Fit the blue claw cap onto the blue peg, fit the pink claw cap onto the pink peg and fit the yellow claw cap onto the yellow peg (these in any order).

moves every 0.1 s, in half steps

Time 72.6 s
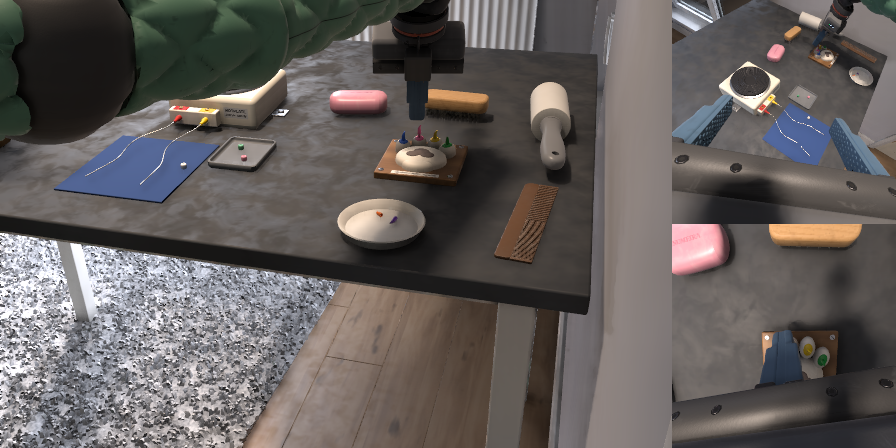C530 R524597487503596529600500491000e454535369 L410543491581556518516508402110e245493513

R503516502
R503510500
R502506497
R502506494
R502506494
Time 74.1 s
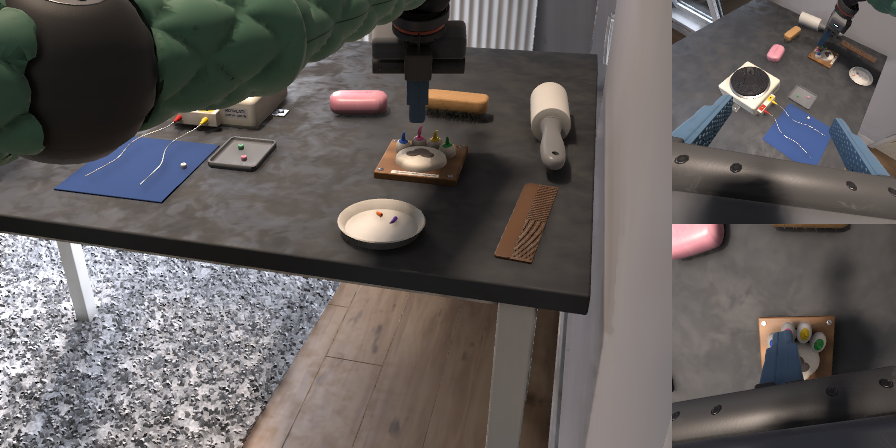C530 R524596482502597524600500491000e458535363 L410543491581556518516508402110e245493513

R501506488486500500500
R501506496
hold
hold
R502504504499500502500
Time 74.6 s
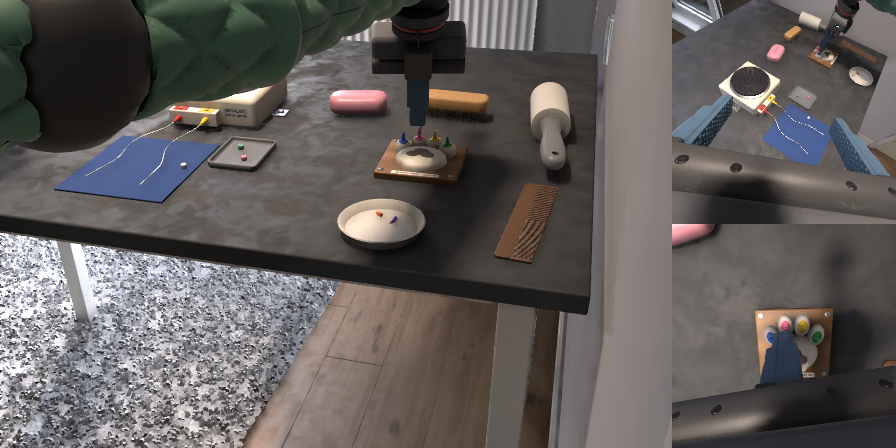C530 R524596480502598519600500491000e457534365 L410543491581556518516508402110e245493513

hold
hold
R503506507496500499500
R504508508493500500500
R502508511
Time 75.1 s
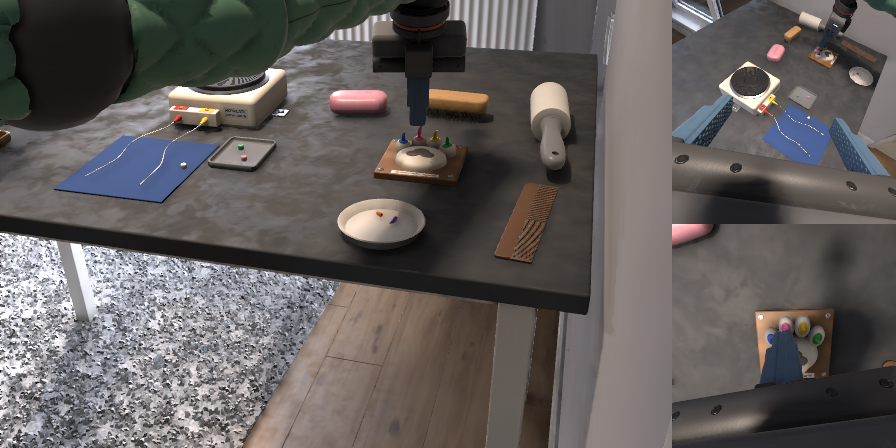C530 R524597481502599516600500491000e454533370 L410543491581556518516508402110e245493513

R502510511497500500500
R503512510
R504514508
R505512503
R501510506
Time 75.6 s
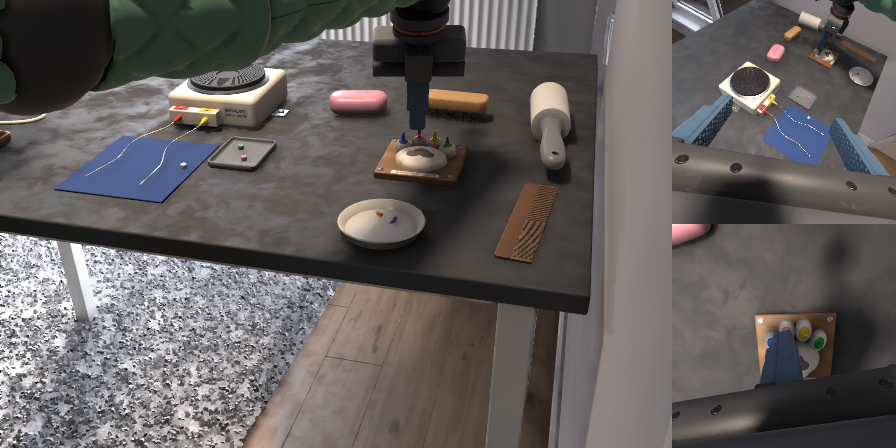C530 R524598481501599516600500491000e449532374 L410543491581556518516508402110e245493513

R502510504
R501510506
R502512504
R502512504
R502516504
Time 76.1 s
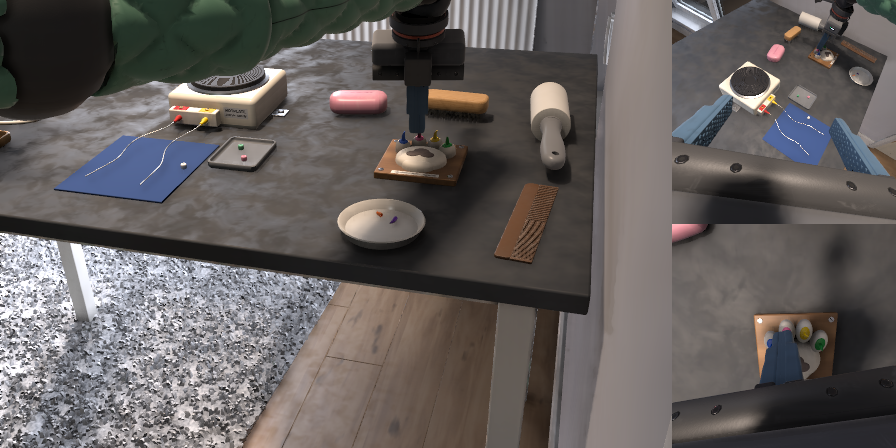C530 R524600481502599516600500491000e449533374 L410543491581556518516508402110e245493513

R502518504
R502524504
R502528504
R502528504
hold
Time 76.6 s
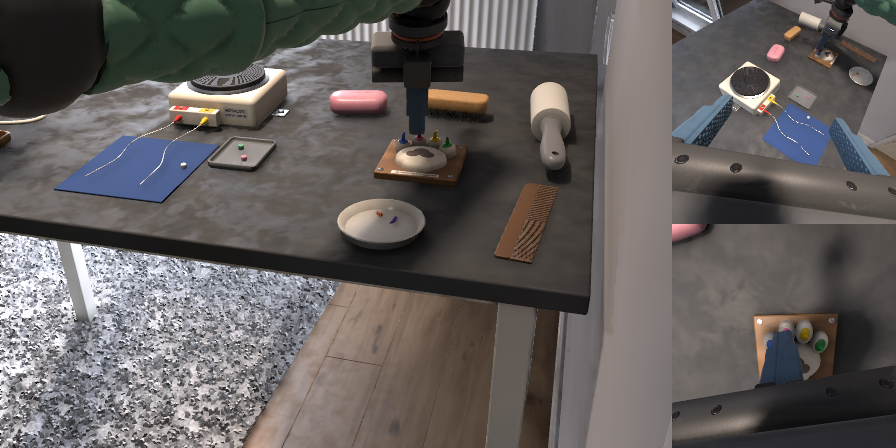C530 R524600482502599516600499491000e448533375 L410543491581556518516508402110e246494513

hold
hold
R502520504
R502512504
R502508504
R502504504
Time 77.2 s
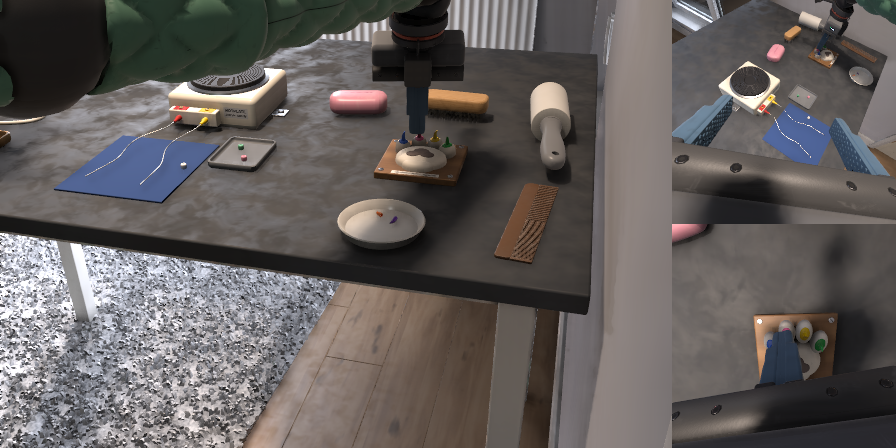C530 R524600482502599516600499491000e449533375 L410543491581556518516508402110e246494513

hold
hold
hold
R502498504
R504490505
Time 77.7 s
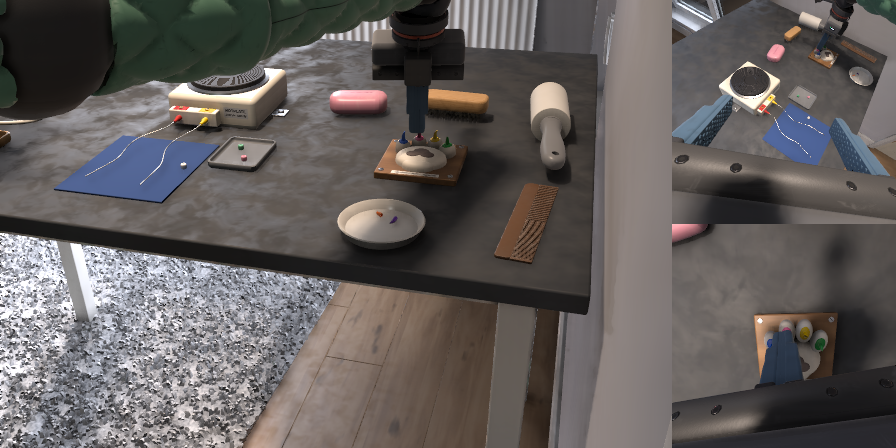C530 R524599481502599516600500491000e450533374 L410543491581556518516508402110e245493513

R513492502500506497500
R523498499499512494500
R528504495499516492500
R527506497500514493500
R520512499501510496500
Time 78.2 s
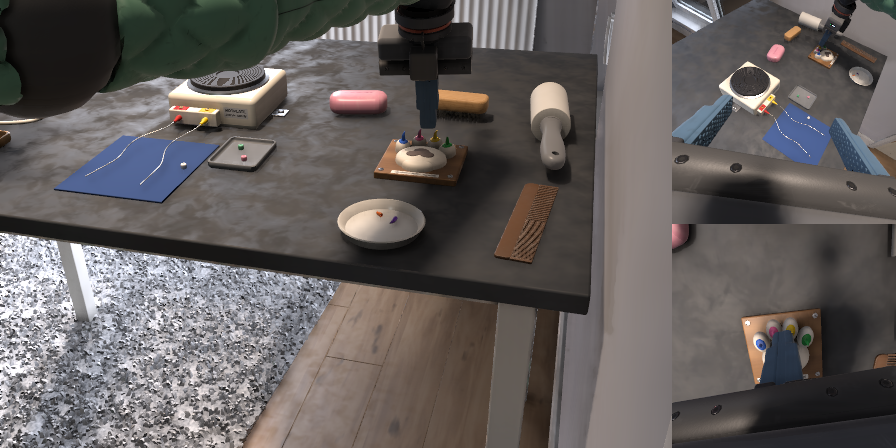C530 R528598480508599515598495482000e451532372 L410543491581556518516508402110e245493513

R510516502
R502520504
R502522504
R504522505
R502526504
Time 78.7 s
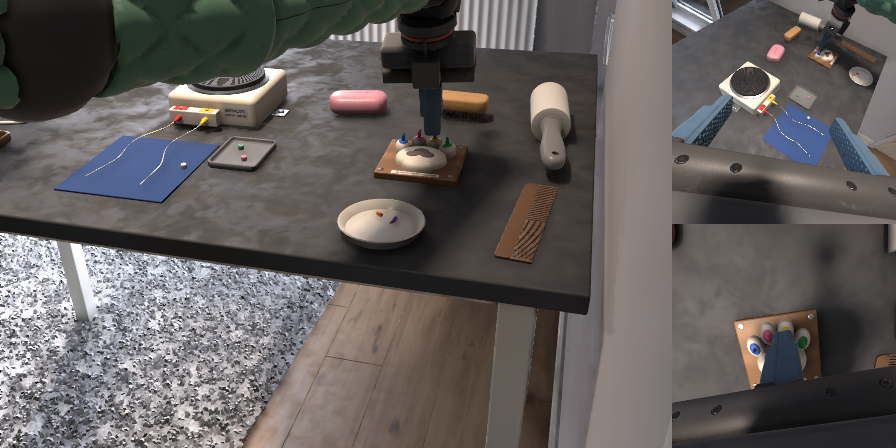C530 R529600480509598515598494480000e450533373 L410542491581556518516508402110e245493513

R502528504
R502530504
R502530504
hold
hold
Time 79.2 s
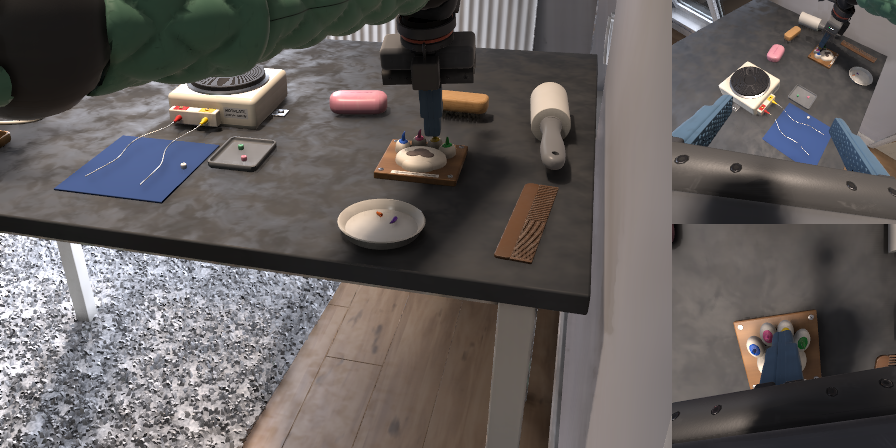C530 R529600480510598516598494480000e449533374 L410543491581556518516508402110e246494513

hold
R502522504
R502514504
R502508504
R502506504
R502506504
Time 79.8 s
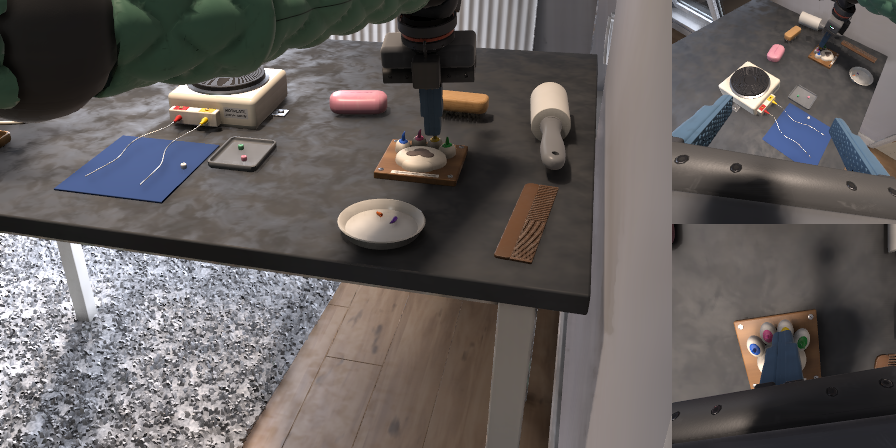C530 R529600480509598515598494480000e450533373 L410543491581556518516508402110e246494513

R502506504
hold
hold
R502492501501500498500
R502476497506500499540
